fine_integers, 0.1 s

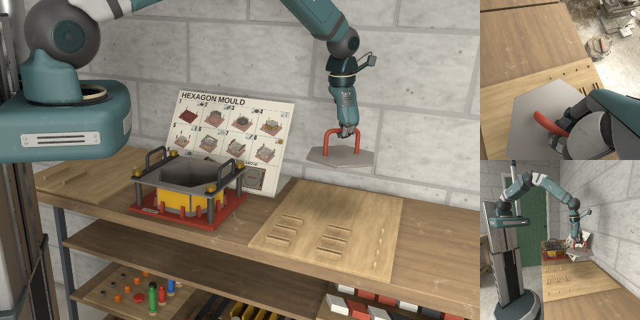R 690 222 248, 17 62 -77, -5 -77 -64, 0, tips 17 49 120, 22 55 125, 6 47 123. Base. Camera 187 -750 553, 21 91 -35, 98 -22 3
69025,22159,24807,-24482,1299,-1842,0,1702,4852,11972,2183,5544,12527,625,4740,12305,0,0,0

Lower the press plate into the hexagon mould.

65536,21592,25247,-24847,-344,-293,0,1946,7119,10635,1892,3001,11269,472,3884,11839,30,0,0
